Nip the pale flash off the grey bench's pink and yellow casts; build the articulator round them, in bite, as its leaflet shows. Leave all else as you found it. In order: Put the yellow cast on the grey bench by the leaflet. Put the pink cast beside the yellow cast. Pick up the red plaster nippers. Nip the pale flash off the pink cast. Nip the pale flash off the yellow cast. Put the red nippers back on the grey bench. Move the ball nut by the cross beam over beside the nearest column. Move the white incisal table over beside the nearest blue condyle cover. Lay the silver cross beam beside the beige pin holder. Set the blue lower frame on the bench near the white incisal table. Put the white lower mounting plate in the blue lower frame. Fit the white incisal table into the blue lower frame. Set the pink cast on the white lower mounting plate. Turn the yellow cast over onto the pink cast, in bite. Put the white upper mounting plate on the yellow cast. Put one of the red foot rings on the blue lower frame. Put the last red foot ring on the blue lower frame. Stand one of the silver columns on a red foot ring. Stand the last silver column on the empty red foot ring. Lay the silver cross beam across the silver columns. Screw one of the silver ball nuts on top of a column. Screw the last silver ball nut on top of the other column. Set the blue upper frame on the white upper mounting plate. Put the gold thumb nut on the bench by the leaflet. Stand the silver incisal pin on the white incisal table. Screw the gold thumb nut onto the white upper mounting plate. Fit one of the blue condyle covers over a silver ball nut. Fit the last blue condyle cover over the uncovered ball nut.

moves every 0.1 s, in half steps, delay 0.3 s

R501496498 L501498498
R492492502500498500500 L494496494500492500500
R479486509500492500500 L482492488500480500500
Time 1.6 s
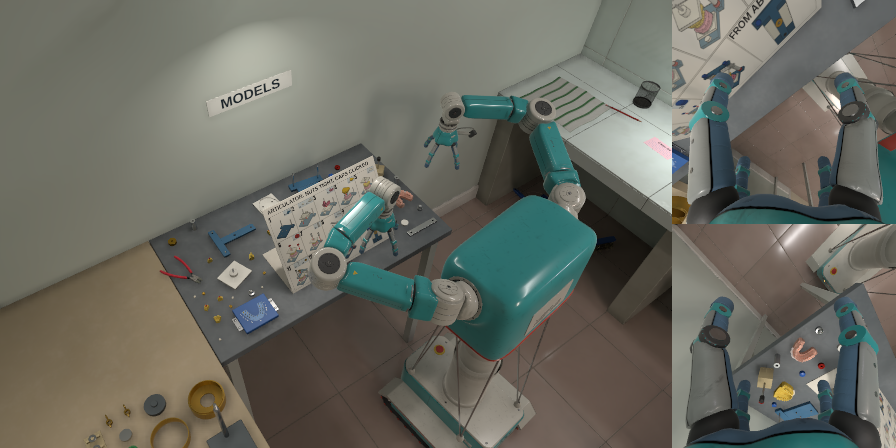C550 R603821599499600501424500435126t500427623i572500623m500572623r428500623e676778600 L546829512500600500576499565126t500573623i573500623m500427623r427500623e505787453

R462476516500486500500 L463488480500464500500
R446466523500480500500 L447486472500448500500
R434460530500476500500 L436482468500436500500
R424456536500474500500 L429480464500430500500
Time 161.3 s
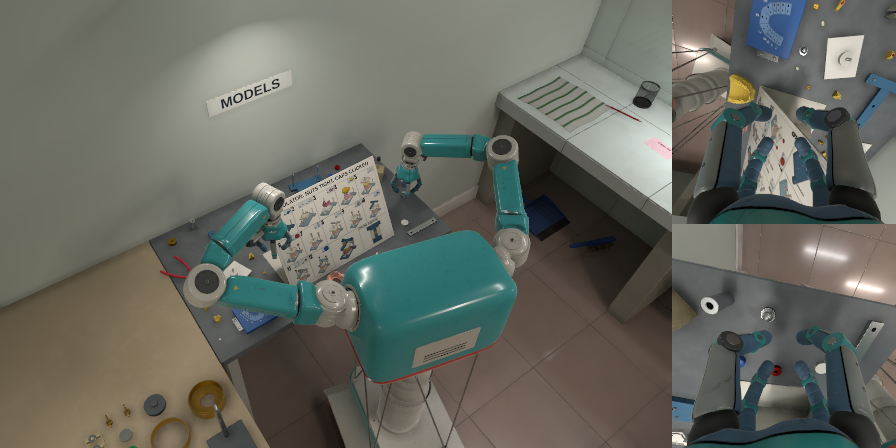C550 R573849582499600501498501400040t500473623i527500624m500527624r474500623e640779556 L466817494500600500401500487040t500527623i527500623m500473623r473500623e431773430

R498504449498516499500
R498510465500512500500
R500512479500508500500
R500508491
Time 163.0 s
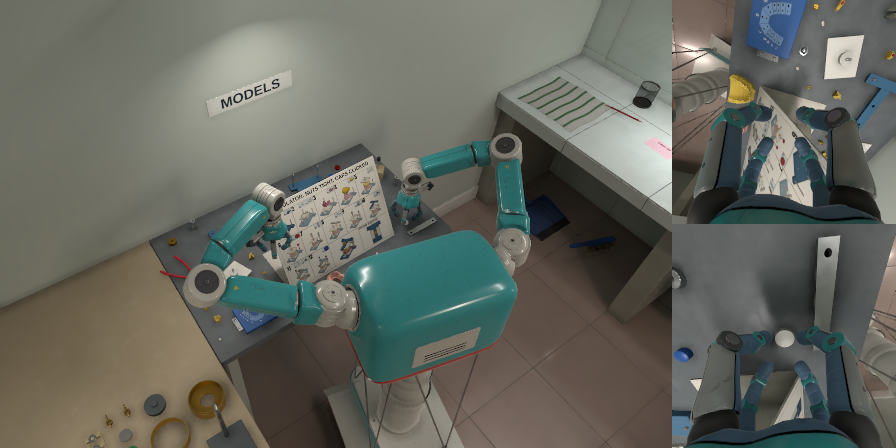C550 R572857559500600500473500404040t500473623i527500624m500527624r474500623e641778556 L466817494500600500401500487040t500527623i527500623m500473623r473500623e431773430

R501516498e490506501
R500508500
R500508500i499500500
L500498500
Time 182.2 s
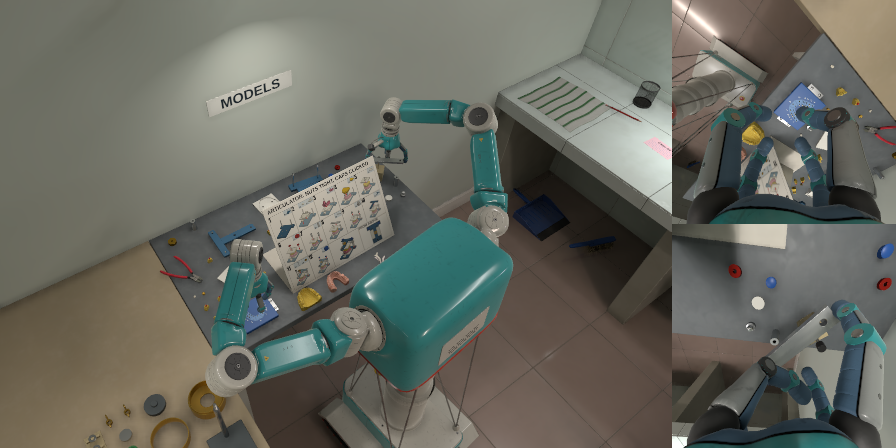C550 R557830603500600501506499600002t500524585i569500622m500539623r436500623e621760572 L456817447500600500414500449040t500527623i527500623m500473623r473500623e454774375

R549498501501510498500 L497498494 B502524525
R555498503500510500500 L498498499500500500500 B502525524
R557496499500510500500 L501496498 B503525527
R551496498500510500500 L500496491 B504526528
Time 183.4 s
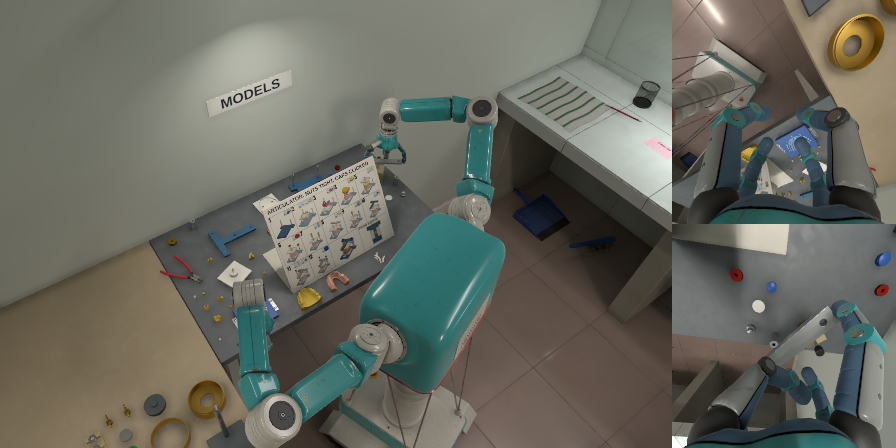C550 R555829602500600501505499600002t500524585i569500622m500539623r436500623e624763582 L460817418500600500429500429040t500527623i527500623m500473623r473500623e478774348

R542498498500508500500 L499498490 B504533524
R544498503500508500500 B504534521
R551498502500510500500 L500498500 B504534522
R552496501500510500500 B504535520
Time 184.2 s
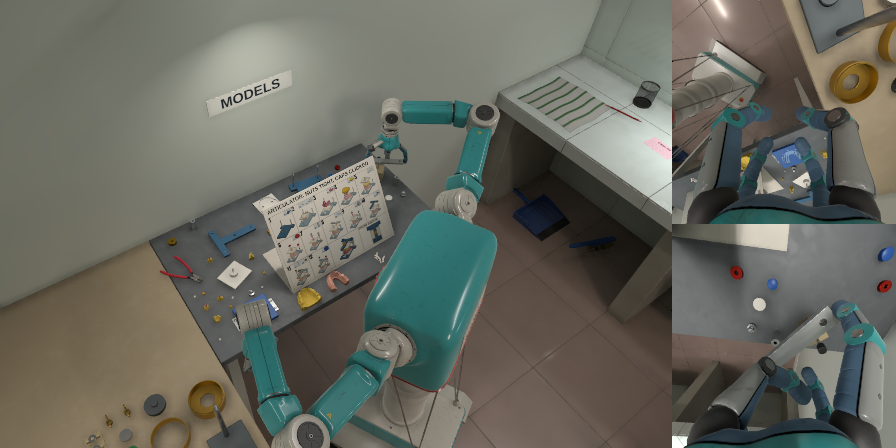C550 R556829602500600501506499600002t500524585i569500622m500539623r435500623e628774589 L464817403500600500439500421040t500527623i527500623m500473623r473500623e493774337

R539498503499508497500 L496500498 B503539517
R546500502498508499500e538540489 L496498503 B503539518
R547498501500508500500e538546489 L499496502500502500500 B503540516
R543496500500508500500e534536487 L499496502 B503540515
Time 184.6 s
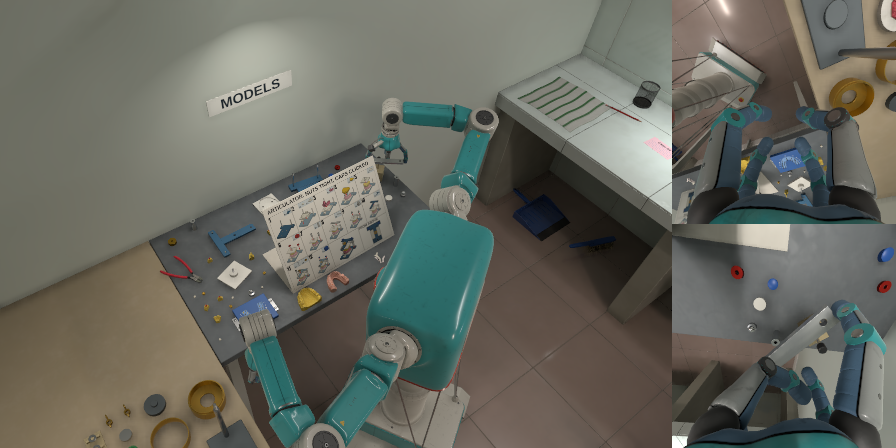C550 R556829602500600501505499600002t500524585i569500622m500539623r435500623e628780590 L467817397500600500444500417040t500527623i527500623m500473623r473500623e500774333

R539496499500508500500e530526487 L500498500 B503541516
R537498499500506500500e525528488 L499498497 B502541514
R534498500500506500500 L498496499 B502542512
R534498500500506500500 B502542516
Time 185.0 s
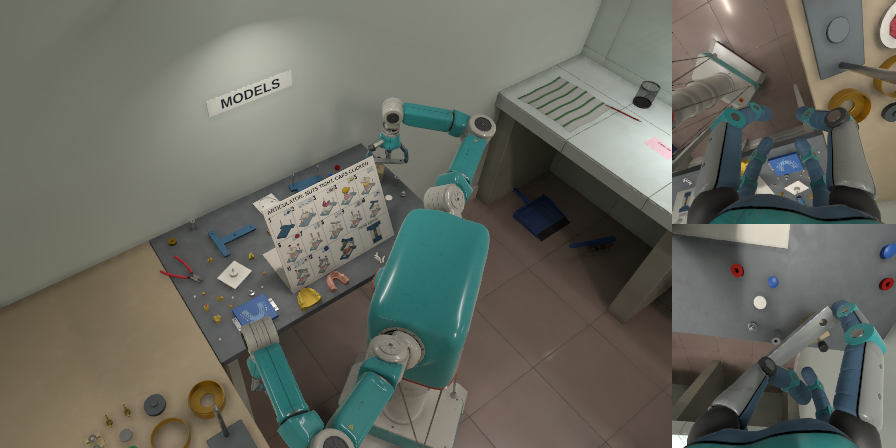C550 R557829603500600501506499600002t500524585i569500622m500539623r435500623e628789592 L469817392500600500448500415040t500527623i527500623m500473623r473500623e506774330

R525498500500504500500 L500498496 B502543515
R525498500500504500500 L496500498 B502543512
R531496501500506500500 B502543512
R531496501500506500500 L502496501499502502500 B501544511
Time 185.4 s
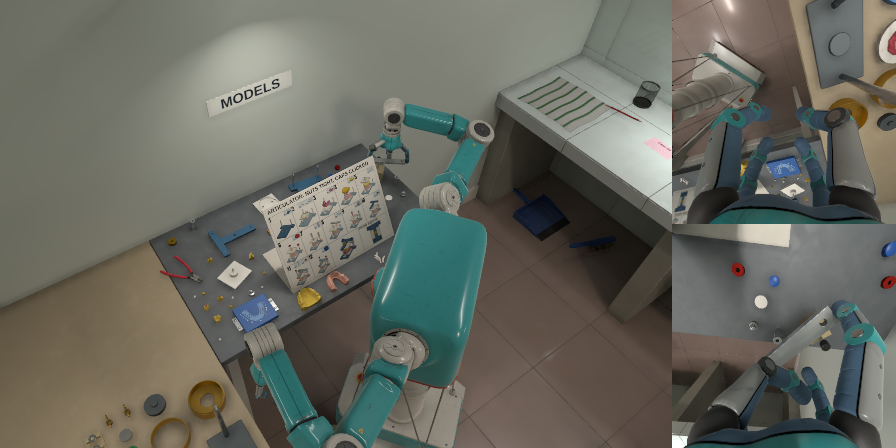C550 R558830603500600501506499600002t500524585i569500622m500539623r435500623e627795592 L471817388500600500451500413040t500527623i527500623m500473623r473500623e511774328

R527498501500504500500e515520490 B501544509
R523498499500504500500e512518491 B501545512
R514498499e510510494 L499498497 B502545510
R516498500500504500500e511512492 L497498501e499496502 B501545507
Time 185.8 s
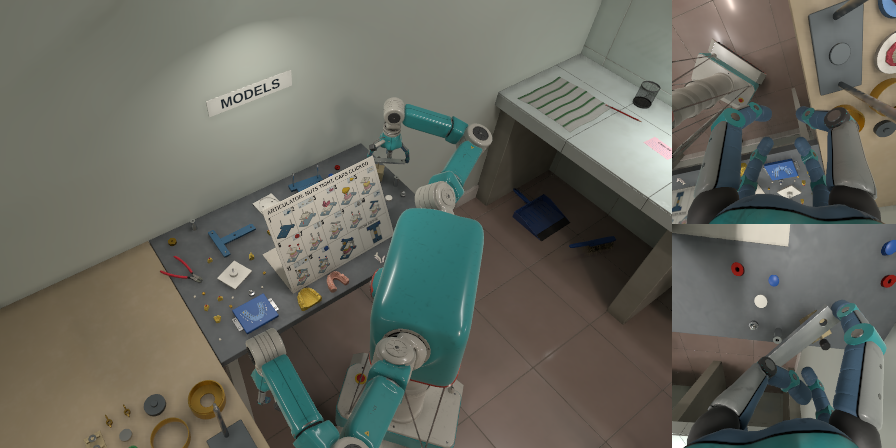C550 R559830603500600501507499600002t500524585i569500622m500539623r435500623e627798591 L472817385500600500453500411040t500527623i527500623m500473623r473500623e514774326

R523496499 L495498504500502500500e494496503 B501546501
R527496501500504500500 L494496511500504500500 B501546503
L501500503 B501546505
R505498498 B501546503
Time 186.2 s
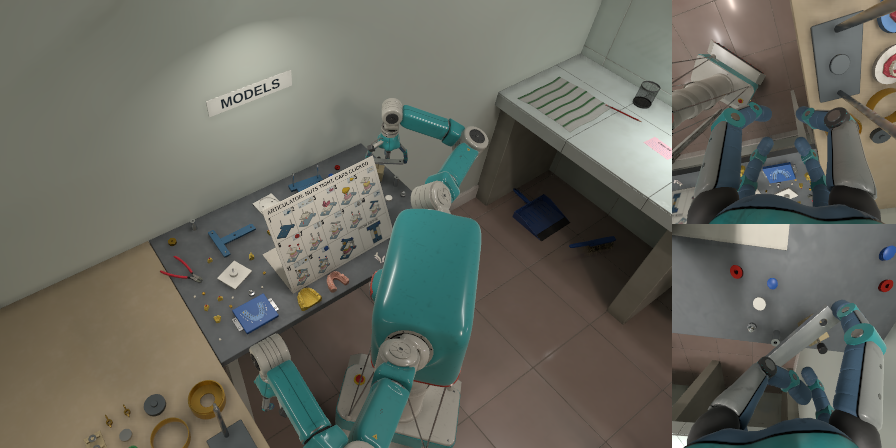C550 R557830603500600501507499600002t500524585i569500622m500539623r436500623e625802591 L474817382500600500456500410040t500527623i527500623m500473623r473500623e518774325

R505496498 B501546503
L500496500
R504498500500502500500 L500496500
R504498500 L499498502
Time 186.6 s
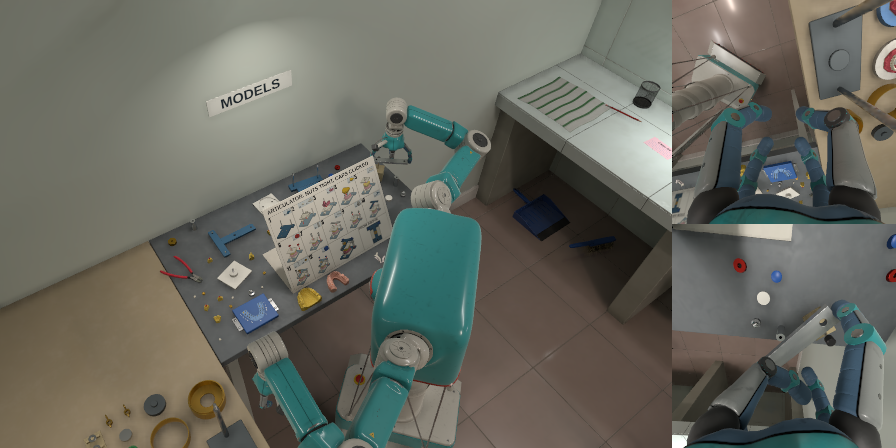C550 R560830603500600501508499600002t500524585i569500622m500539623r436500623e626803590 L474817383500600500455500411040t500527623i527500623m500473623r473500623e517774325

hold
hold
R503498499
hold
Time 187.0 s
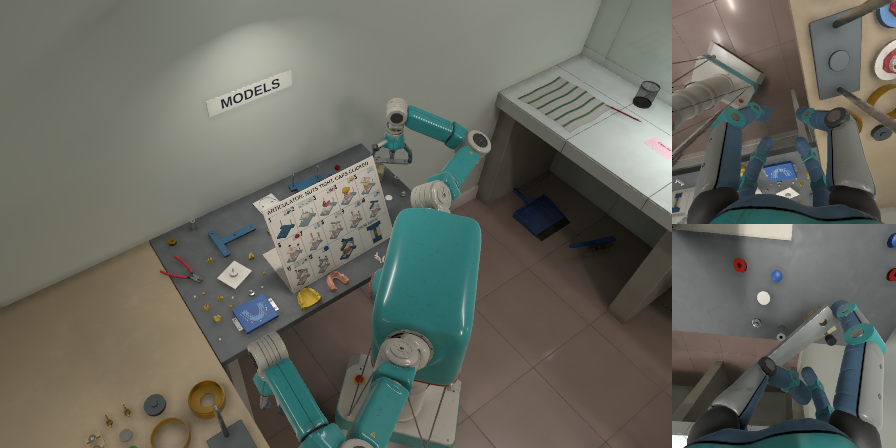C550 R560830603500600501509499600002t500524585i569500622m500539623r436500623e627804590 L473817383500600500455500411040t500527623i527500623m500473623r473500623e517774325

hold
hold
R488490501e494480506 B500500500
R471484503e484458512 Le500500500
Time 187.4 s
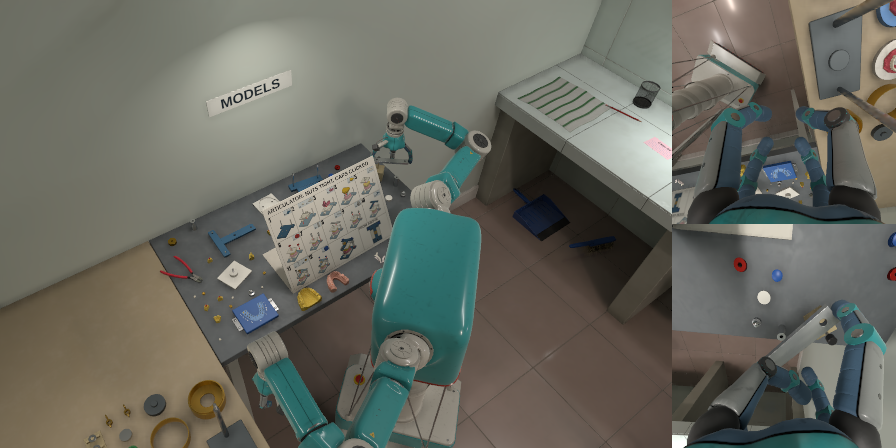C550 R561830603500600501509499600002t500524585i569500622m500539623r436500623e627804590 L473817383500600500455500411040t500527623i527500623m500473623r473500623e517774325

R450502505498500499500e473444520
R437526507497502501500e465432520
R430552508497502501500e455438521 L499498502
R433570507497502501500
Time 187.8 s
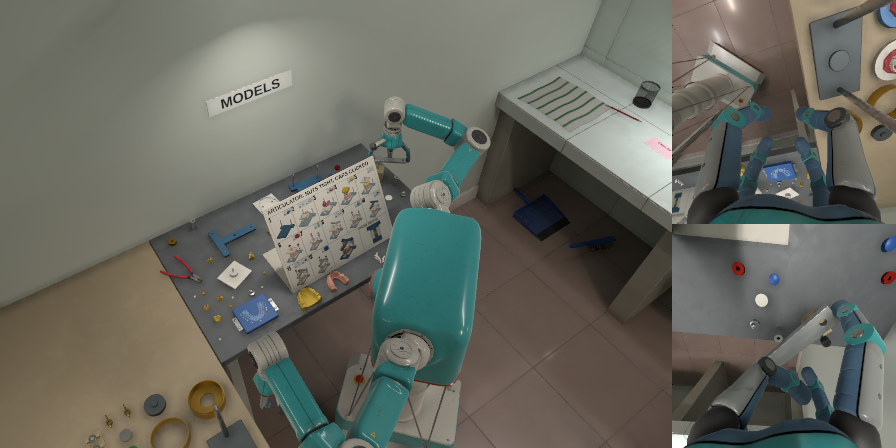C550 R557828603500600501508499600002t500524585i569500622m500539623r436500623e625799591 L474817383500600500456500410040t500527623i527500623m500473623r473500623e517774325

R443582505
R457588504499502502500
R475582505499502502500
R487572502
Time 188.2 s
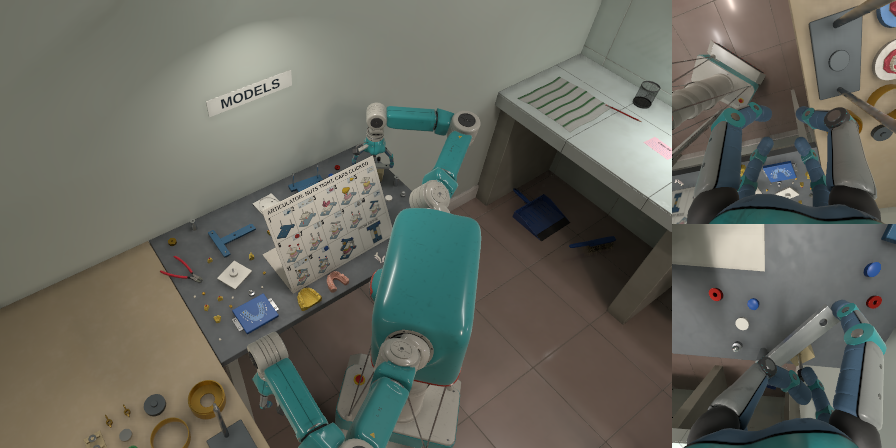C550 R543839604501600498510502600002t500524585i569500622m500539623r435500623e615787596 L473817383500600500455500410040t500527623i527500623m500473623r473500623e517774325

R496556500
R500538500
R502522501
R502512501
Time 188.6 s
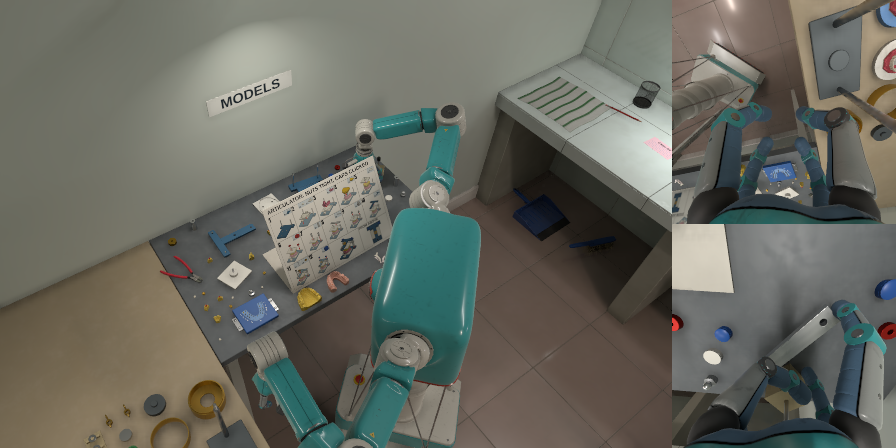C550 R536857605500600497511503599002t500524585i569500622m500539623r436500623e605782599 L473817383500600500455500410040t500527623i527500623m500473623r473500623e517774325

hold
Rm500501501
Rm500502502
Rm500503503
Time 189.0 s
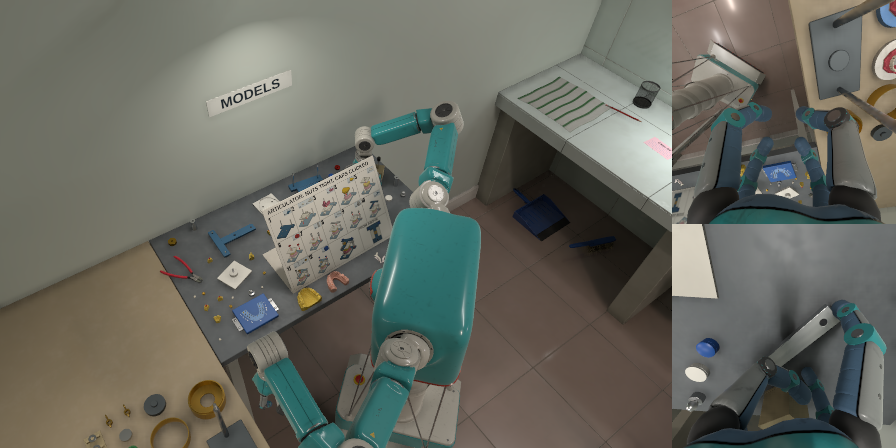C550 R536864605500600497511503599002t500524585i569500622m500539622r435500623e602781600 L473817383500600500455500410040t500527623i527500623m500473623r473500623e517774325

Ri507500498m500502502r497500501
Ri510500497r493500499
Ri512500496m500502500r492500499
Ri509500497m500503499r491500498
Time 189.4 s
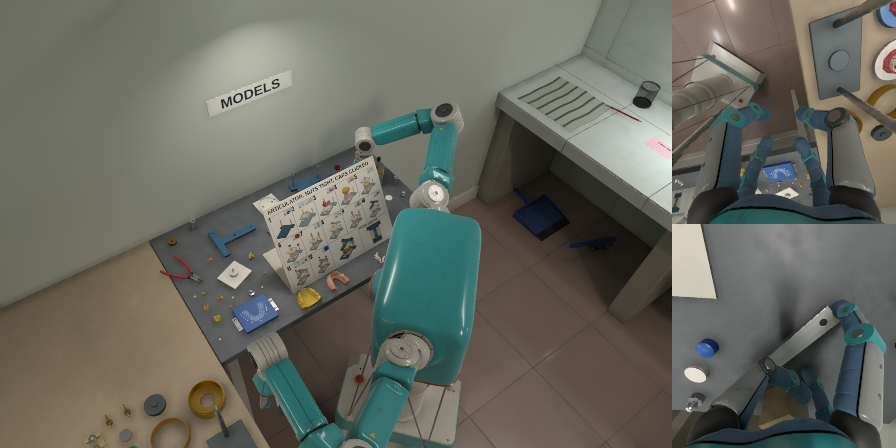C550 R536863605500600498511502599002t500524585i569500622m500539623r435500623e603781600 L473817383500600500455500410040t500527623i527500623m500473623r473500623e517774325

R501504498i502500499m500503498r493500498
R501502498m500503498r494500498
Ri497500501
Rm500501501
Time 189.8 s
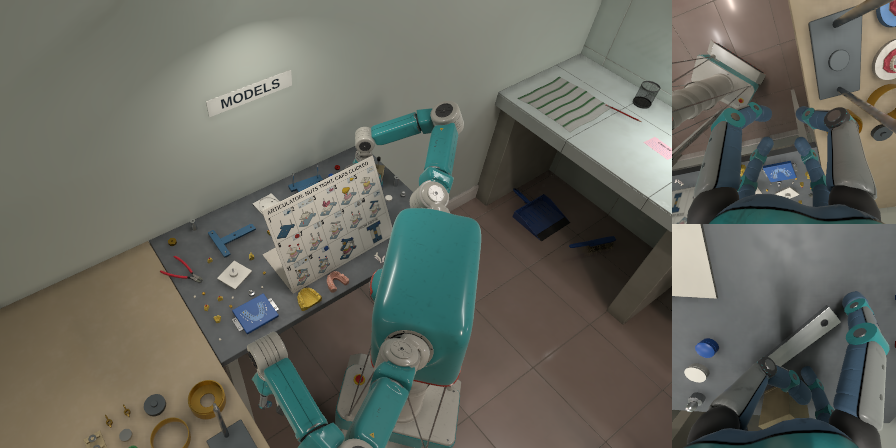C550 R536864605500600498511502599002t500524585i581500619m500539623r427500622e603781600 L473817383500600500455500411040t500527623i527500623m500473623r473500623e517774325

Rm500500503 L503498499
Rm500497503
Rm500495503
Rm500496503
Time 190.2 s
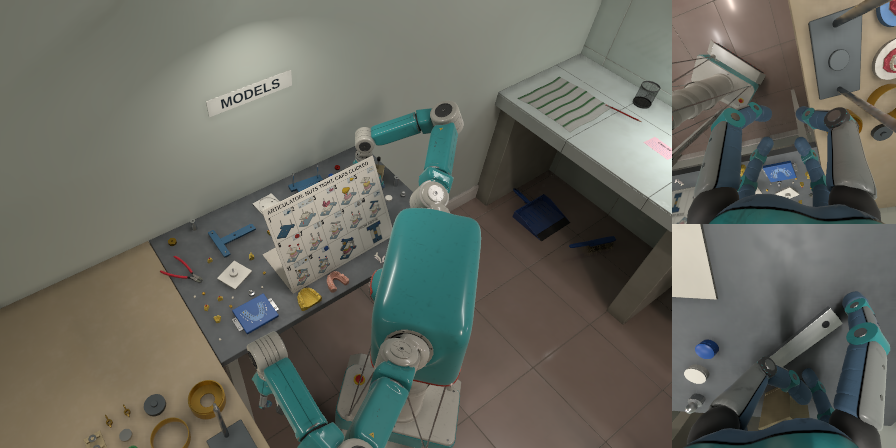C550 R536864605500600497511503599003t500524585i579500619m500540621r422500620e602781600 L473817383500600500455500411040t500527623i527500623m500473623r473500623e517774325

Rm500496502
R501500498m500497501
R501486498m500498499
R496466498m500499497
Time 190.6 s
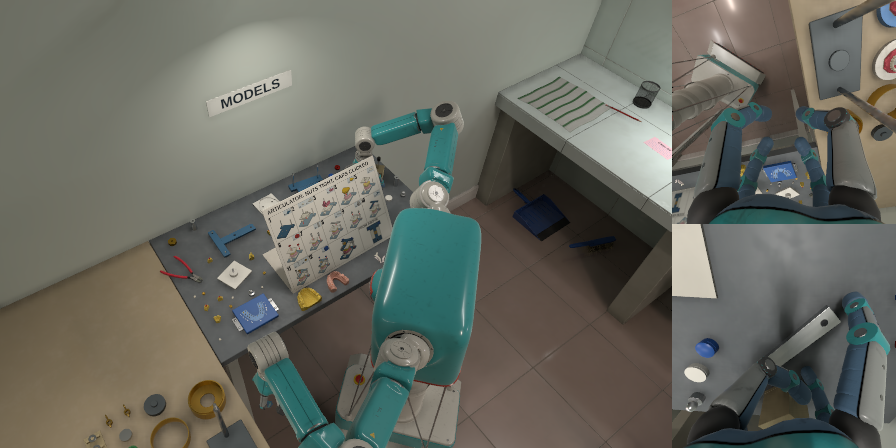C550 R536863605500600498511502599001t500524585i579500619m500538623r421500620e603781600 L474817383500600500455500411040t500527623i527500623m500473623r473500623e517774325

R472454489499502502500m500501498
R444456481500506500500m500503500
R420464475501510498500m500503501
R409470471503514499500
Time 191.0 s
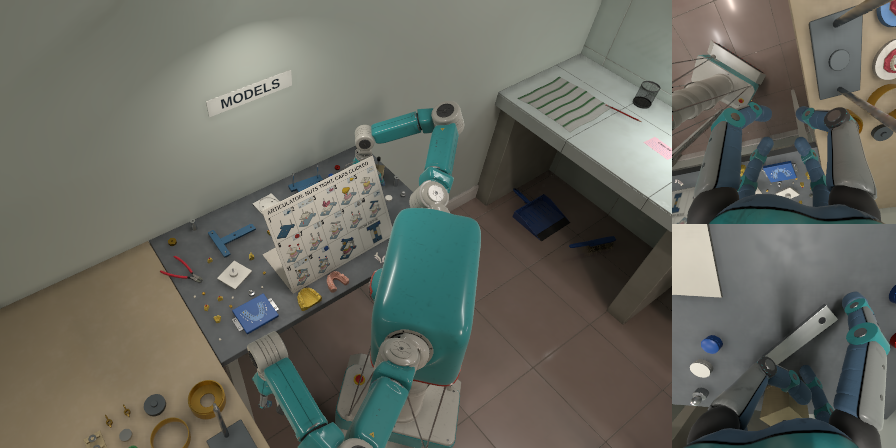C550 R536860605500600497511503599000t500524585i579500619m500536623r421500620e604781599 L473817383500600500455500411040t500527623i527500623m500473623r473500623e517774325

R403476468503516499500i500500501
R403482468502516501500m500501500
R416486471502514501500
R429488475502512501500
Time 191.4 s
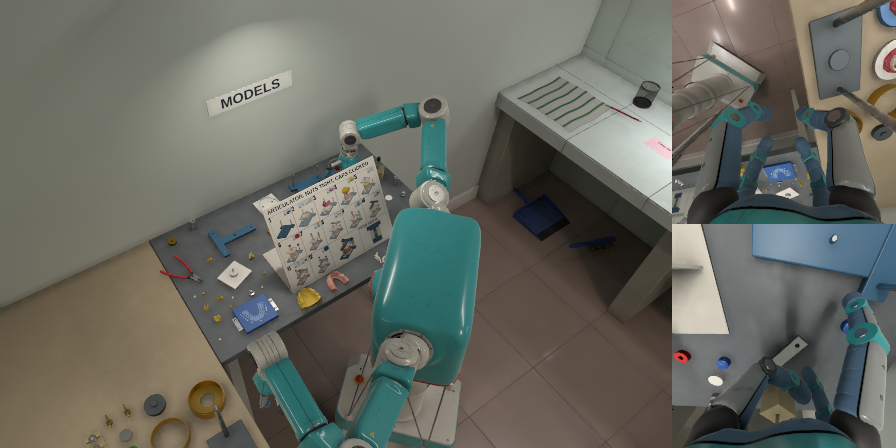C550 R520853600500600498518502598002t500524585i579500619m500539623r421500620e589776601 L473817383500600500455500411040t500527623i527500623m500473623r473500623e517774325

R447492480502508501500
R462494486502506501500
R479496493
R488496496
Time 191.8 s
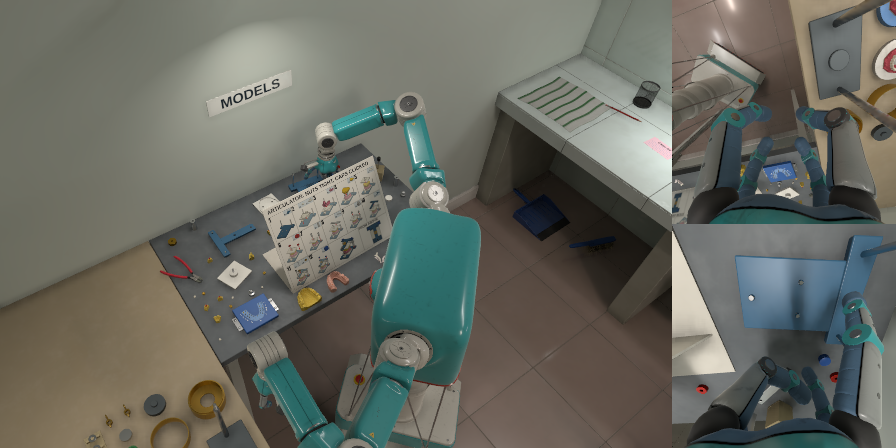C550 R501850594500600500529500596002t500524585i579500620m500539623r421500620e570772599 L473817383500600500455500411040t500527623i527500623m500473623r473500623e517774325

hold
hold
hold
Rt500492517i498500501m500518500r502500501
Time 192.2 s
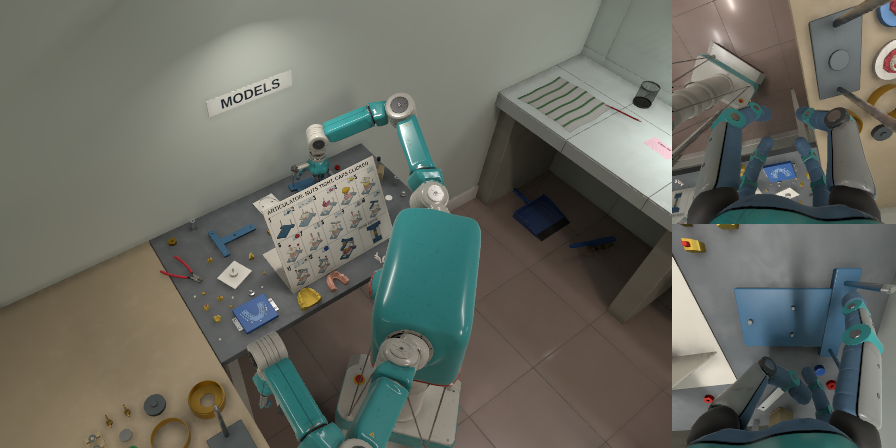C550 R495849592500600500531500595003t500524585i579500620m500540623r421500620e564771597 L473817383500600500455500411040t500527623i527500623m500473623r473500623e517774325

Rt500480529m500517500
Rt500483522m500515500
Rt500484511m500510500
Rt500479512m500508500
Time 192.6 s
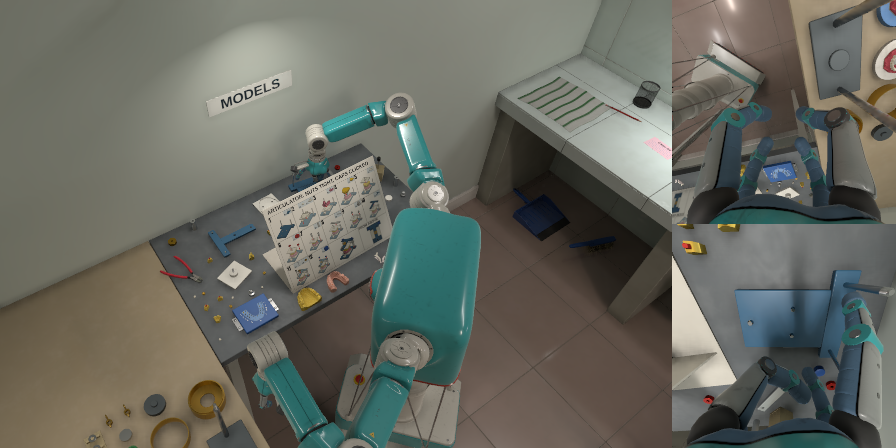C550 R495849592500600500531500595007t500522589i579500621m500543623r421500620e564771597 L473817383500600500455500411040t500527623i527500623m500473623r473500623e517774325

Rt500464518m500507500
Rt500463516m500507500
Rt500461507m500507499
Rt500463499m500507499
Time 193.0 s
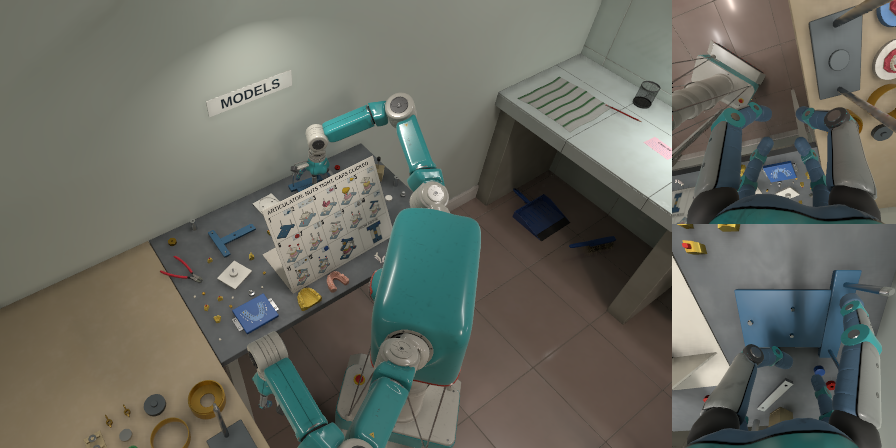C550 R495849592500600500531500595047t500500614i577500621m500560624r423500621e564771597 L473817383500600500455500411040t500527623i527500623m500473623r473500623e517774325

Rt500466494m500507499
Rt500473493m500506499
Rt500482494m500506498
Rt500491496m500504499
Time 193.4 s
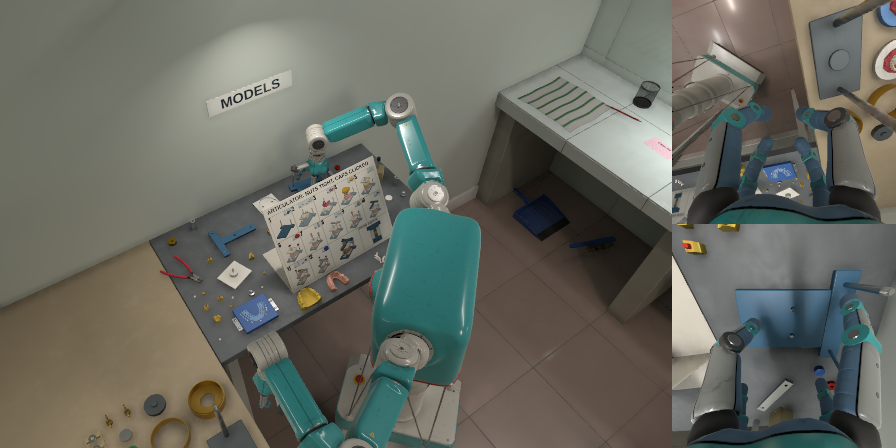C550 R495849592500600500531500595103t500452629i577500621m500568623r423500621e564771597 L473817383500600500455500411040t500527623i527500623m500473623r473500623e517774325

hold
hold
hold
hold
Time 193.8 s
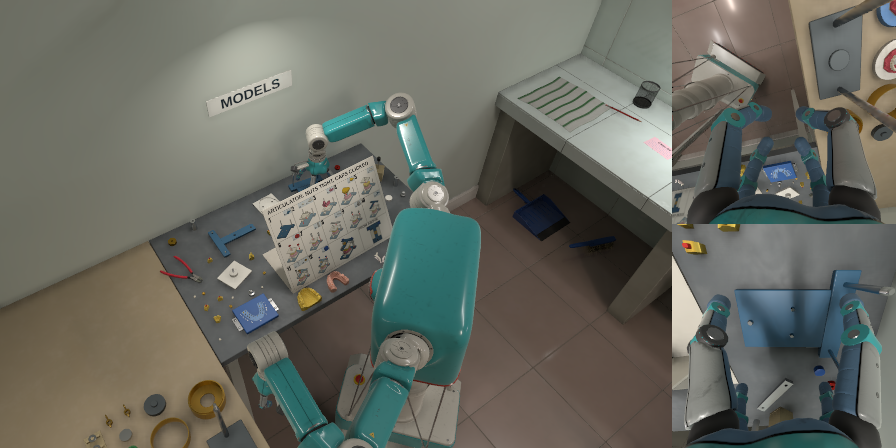C550 R495849592500600500531500595126t500424622i577500621m500576621r423500621e564771597 L473817383500600500455500411040t500527623i527500623m500473623r473500623e517774325

hold
hold
hold
hold
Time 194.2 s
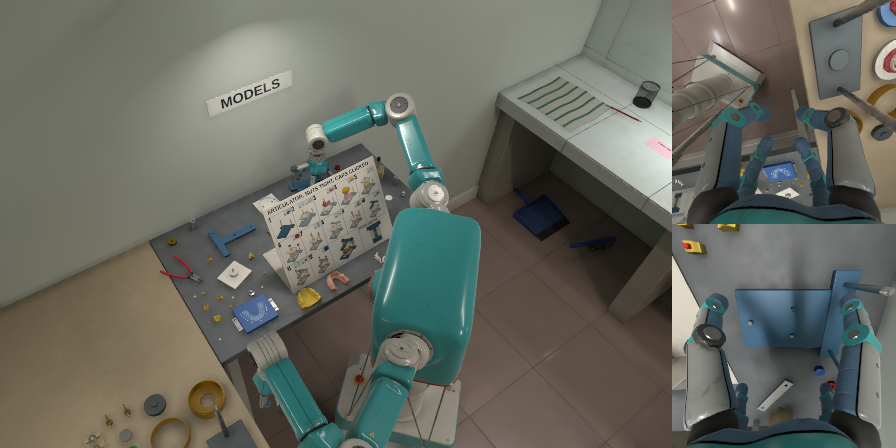C550 R495849592500600500531500595126t500423621i577500621m500577621r423500621e564771597 L473817383500600500455500411040t500527623i527500623m500473623r473500623e517774325

hold
R496508495500502500500
R490520493
R489528492
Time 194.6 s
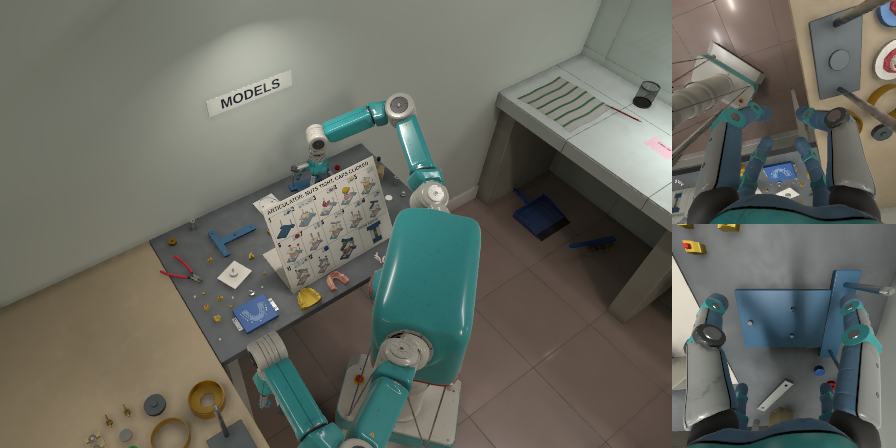C550 R495849592500600500531500595126t500423621i577500621m500577621r423500621e564771597 L473817383500600500455500411040t500527623i527500623m500473623r473500623e517774325

R490534490
R491538491
R494536494
R499530497
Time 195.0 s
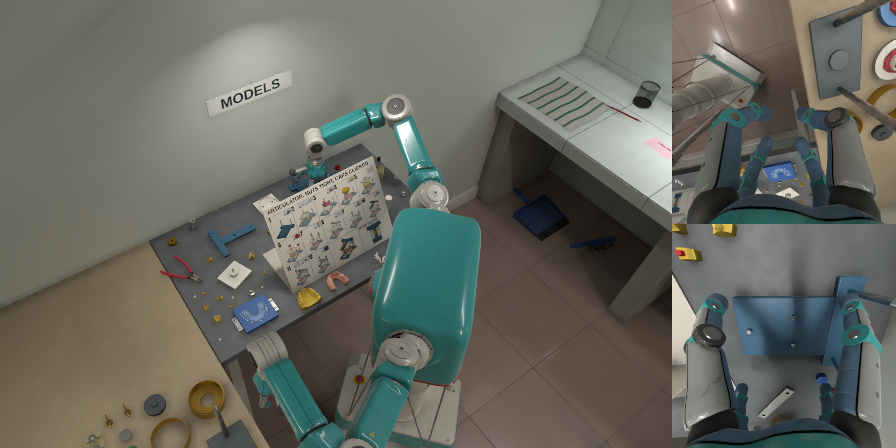C550 R493853590500600500532500595126t500423621i577500621m500577621r423500621e561773597 L473817383500600500455500411040t500527623i527500623m500473623r473500623e517774325

R501524498
R503516499
R502510501
hold
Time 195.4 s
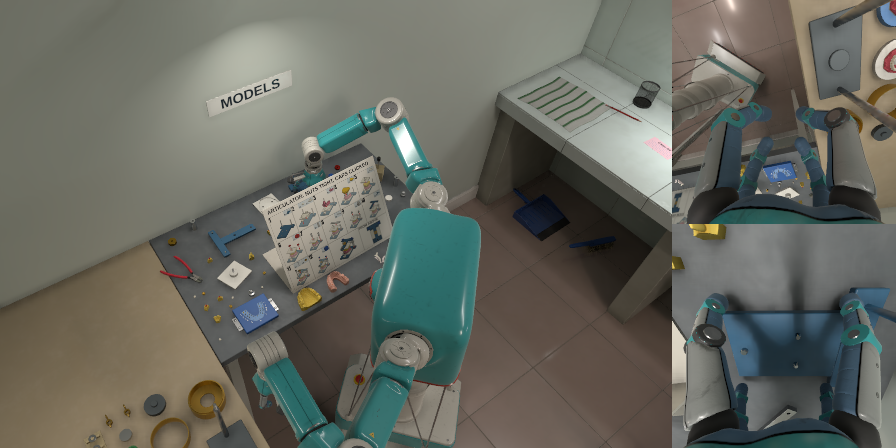C550 R492861589500600500532500595126t500423621i577500621m500577621r423500621e557776597 L473817383500600500455500411040t500527623i527500623m500473623r473500623e517774325

R500500500
hold
Ri499500500
hold
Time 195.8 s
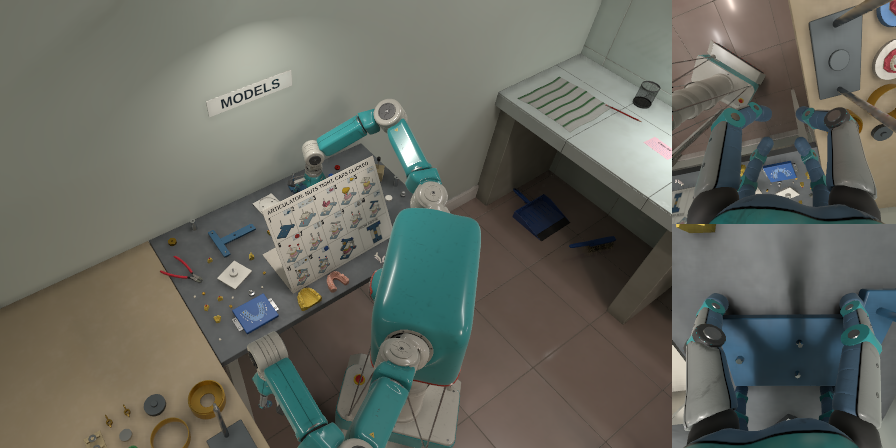C550 R492864589500600500532500595126t500423621i577500621m500577621r423500621e556777597 L473817383500600500455500411040t500527623i527500623m500473623r473500623e517774325

R503502499
R503504499i499500500
R503504499
Rt500501501
Rt500502502i498500502m500500499
Rt500504503r501500501
Rt500505502i496500503
R502506501i497500502m500499500
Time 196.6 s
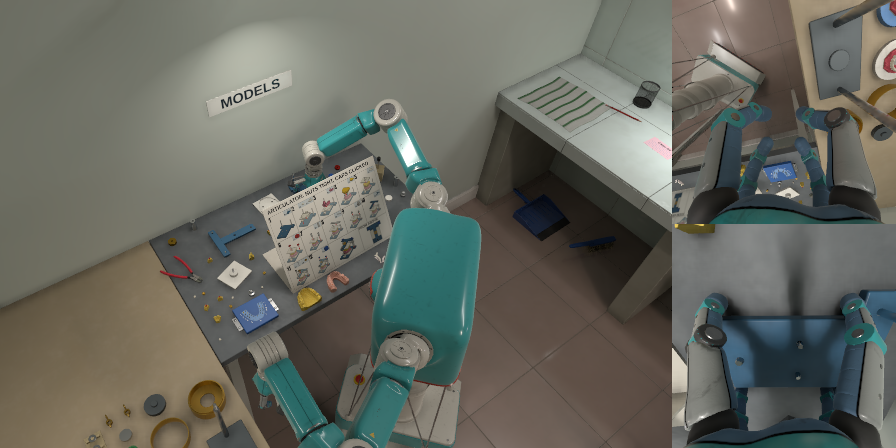C550 R492865589500600500532500595126t500423621i577500621m500578621r423500621e556777597 L473817383500600500455500411040t500527623i527500623m500473623r473500623e517774325

hold
hold
Rt500507501i492500501m500489503r509500502
Rt500508501i491500501r510500502
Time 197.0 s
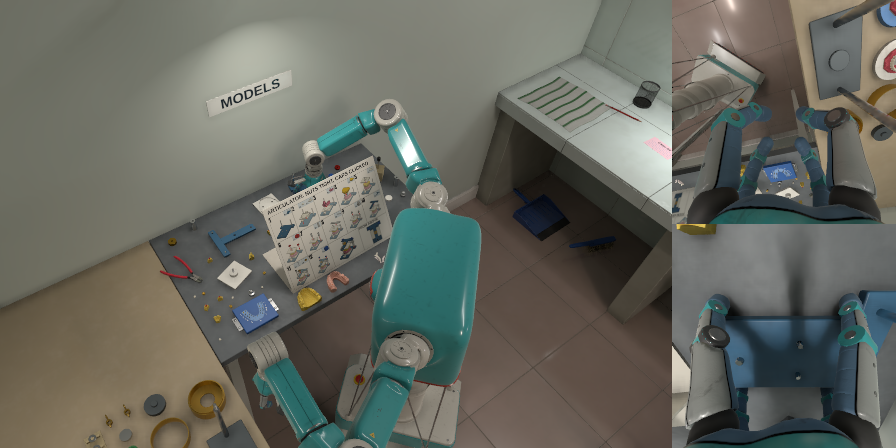C550 R492865589499600500532500595126t500424622i577500622m500577620r423500621e556777597 L473817383500600500455500411040t500527623i527500623m500473623r473500623e517774325

Rm500490502
Rt500507502i492500502m500496502r503500502
Rt500507502i491500502m500496502
hold
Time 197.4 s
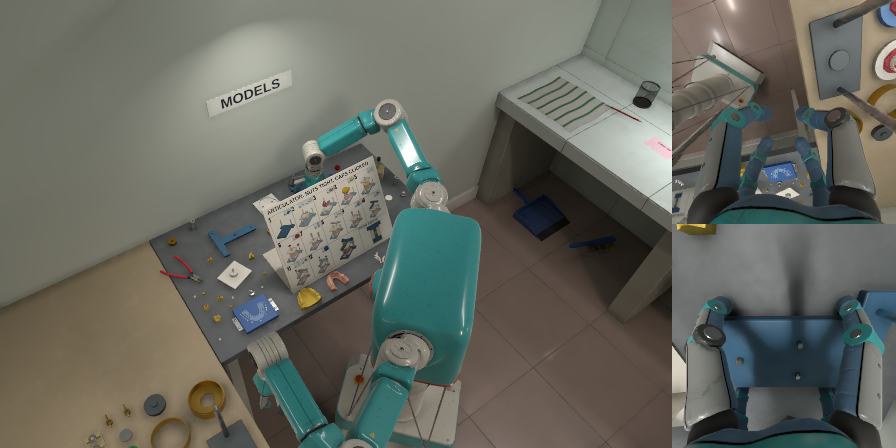C550 R492865589499600500532500595126t500427621i573500622m500573621r427500622e556777597 L473817383500600500455500411040t500527623i527500623m500473623r473500623e517774325

hold
Rt500506501i492500501
Rt500506501i492500501r502500500
Ri491500502r502500501
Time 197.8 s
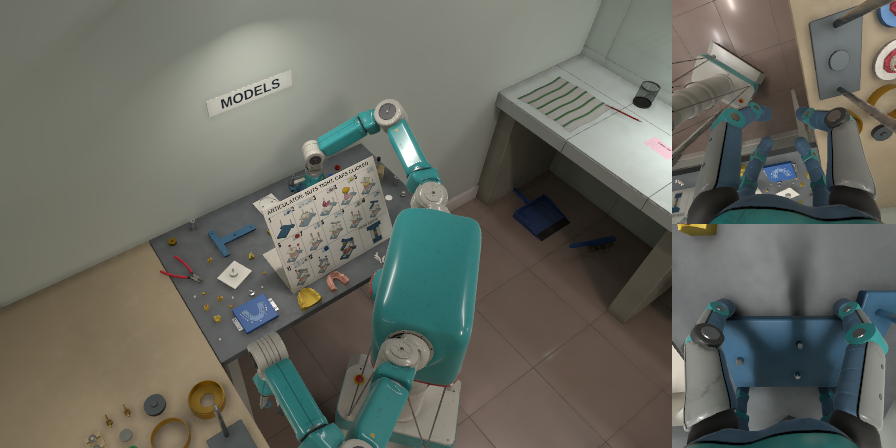C550 R492864589499600500532500595126t500430622i571500622m500572622r426500622e556777597 L474817383500600500455500411040t500527623i527500623m500473623r473500623e517774325

Ri496500502
Rt500506501
Rt500504502i495500502
Rt500513504i477500504m500478505r520500506
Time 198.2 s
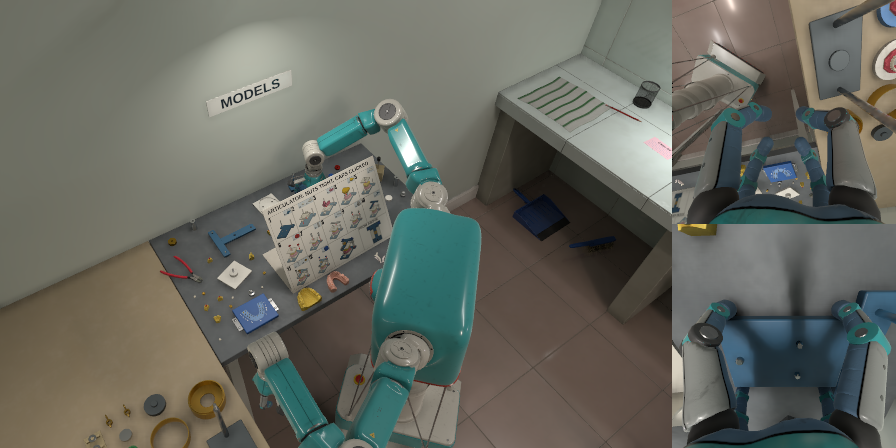C550 R492864589499600500532501595126t500431622i569500621m500572622r426500622e556777597 L474817383500600500455500411040t500527623i527500623m500473623r473500623e517774325

Rt500525504i459500501m500459504r540500506
R503510499t500536501i446500495m500446499r554500501
Ri448500495m500447499
Rt500534501r551500501
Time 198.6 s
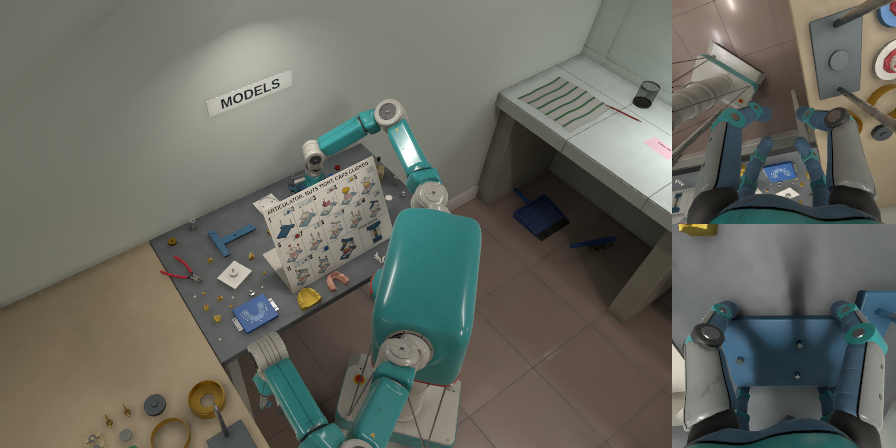C550 R492864589499600500532501595124t500433623i567500622m500570622r428500623e556777597 L474817383500600500455500411040t500527623i527500623m500473623r473500623e517774325

hold
hold
R502498501
R504480502e502486496
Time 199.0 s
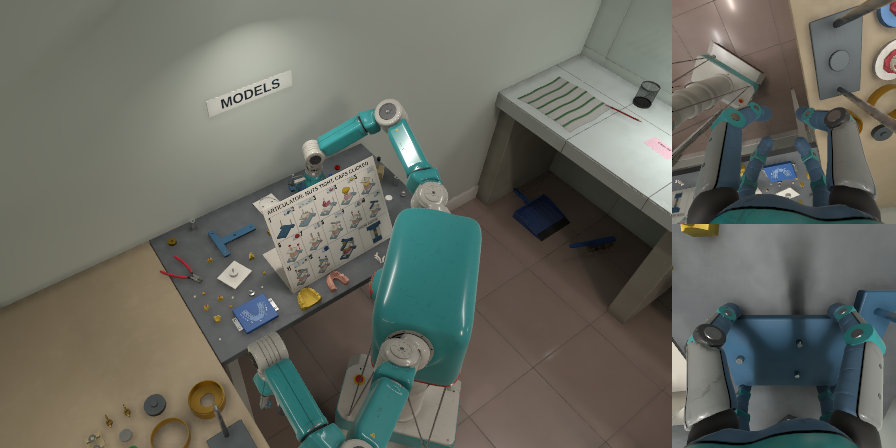C550 R492864589499600500532501595120t500435624i565500623m500569623r430500624e556777597 L474817383500600500455500411040t500527623i527500623m500473623r473500623e517774325

R505452503 L500496500
R507424504
R515404510
R530394521
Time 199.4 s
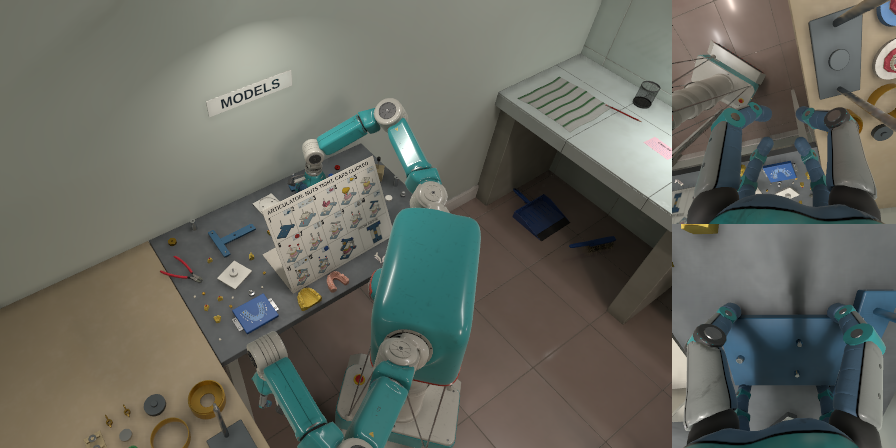C550 R492863589500600499532500595120t500435624i565500623m500568623r431500624e556776597 L473817383500600499455500411040t500527623i527500623m500473623r473500623e517774325

R545402531
R559418538500500500500
R571436545
R575448550502498501500
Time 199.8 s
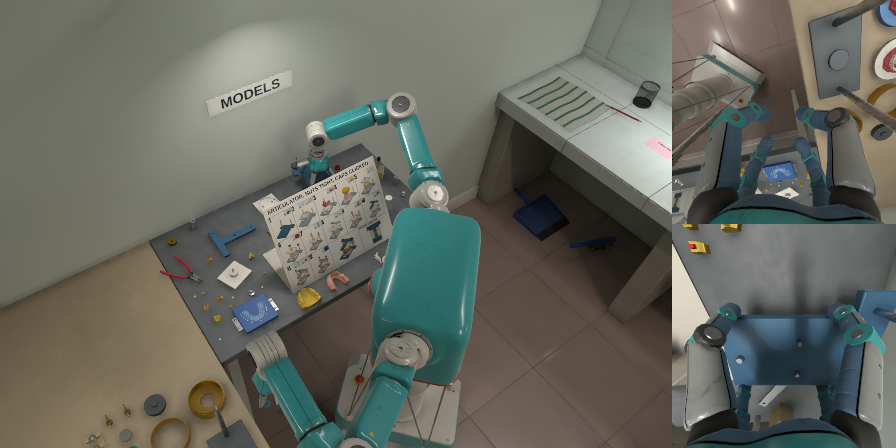C550 R497844593500600500532500595120t500435624i565500623m500568623r431500624e565771598 L473817383500600500455500411040t500527623i527500623m500473623r473500623e517774325

R579460547502484501500
R577468542502470501500
R568476534502458501500
R556482526502452501500
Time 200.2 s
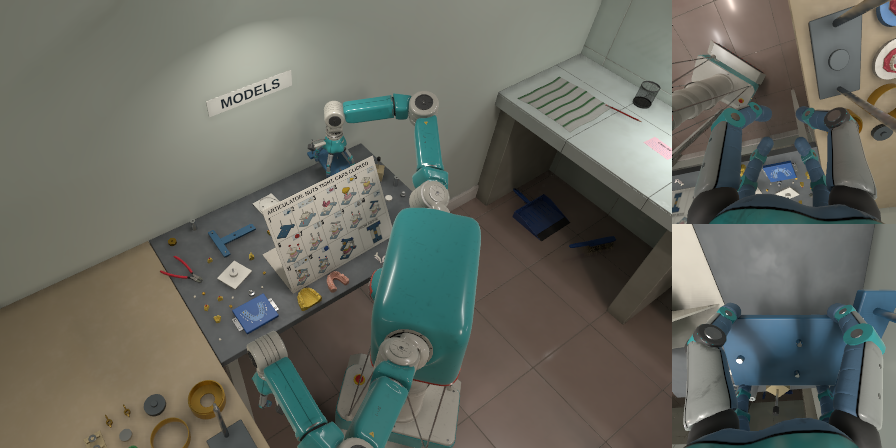C550 R512833604500600499530501595120t500435624i565500623m500568623r431500624e582772600 L473817383500600499455500411040t500527623i527500623m500473623r473500623e517774325

R548486521502450501500
R543488517502450501500
R540488515500450500500
R539488512502450501500e534522496
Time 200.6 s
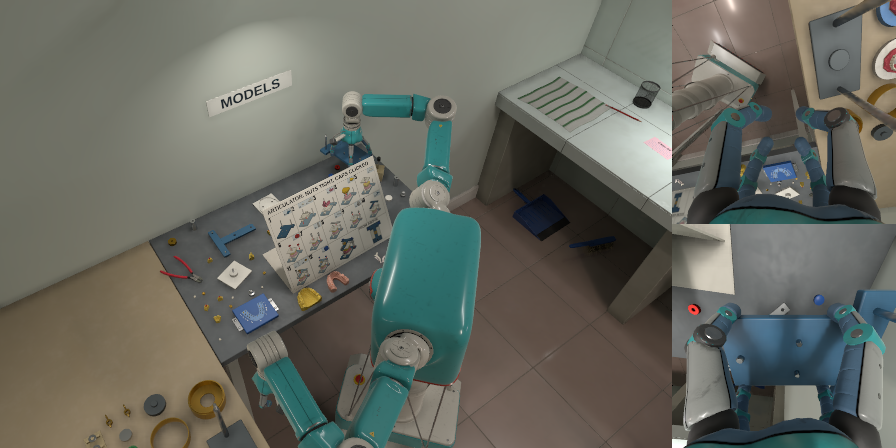C550 R526830611500600499498501600120t500435624i565500623m500568623r431500624e596776600 L473817383500600500455500411040t500527623i527500623m500473623r473500623e517774325

R537488511501450503500t500532500i448499494m501448498
R536488508499450502500
R535490507500450500500
R534490505501450503500
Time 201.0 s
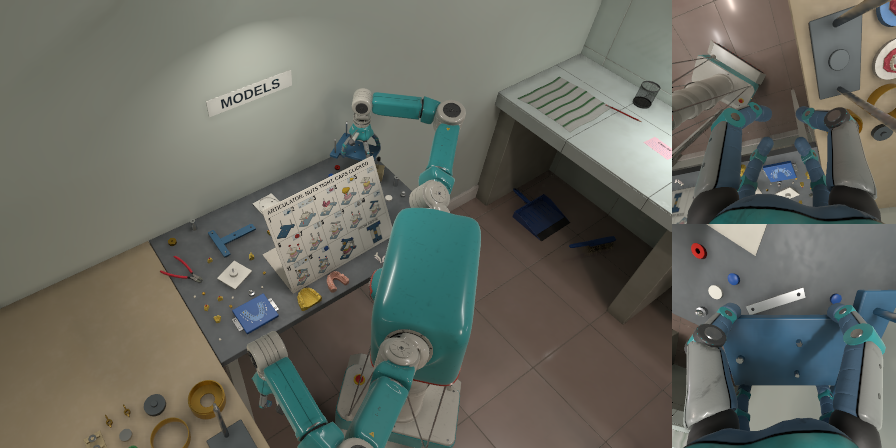C550 R534830614501600500461501592120t500435624i565500623m500568623r431500624e604780599 L473817383500600499455500411040t500527623i527500623m500473623r473500623e517774325

R532490504501450503500
R532490504501450503500
R531490501499450502500
R530490498499450502500e524524493
